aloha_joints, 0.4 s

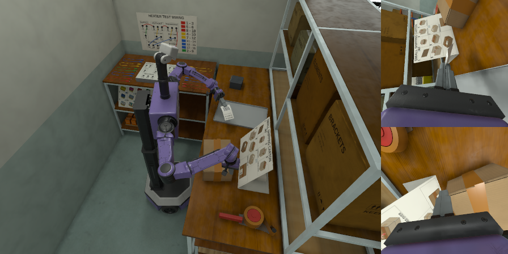R joints 90 90 101 110 -51 -109 -17, 454 -439 165, 17 6 -98, -94 31 -14, 0. L joints 52 80 122 130 -57 -29 61, 474 127 189, 43 -83 -36, -17 32 -93, 0. Torso joints 789. Base. Camera 225 -1143 1276, -1 69 -72, 100 0 -1
[0.909, 1.402, 2.124, 2.267, -0.998, -0.500, 1.058, 0.00, 1.568, 1.569, 1.760, 1.911, -0.896, -1.907, -0.302, 0.00, 0.789, 0.000, 0.000, 0.000]

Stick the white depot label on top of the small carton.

[1.049, 1.025, 1.939, 2.215, -1.433, -0.467, 1.414, 0.00, 1.609, 1.535, 1.776, 2.012, -0.858, -1.936, 0.213, 0.01, 0.789, 0.000, 0.000, 0.000]
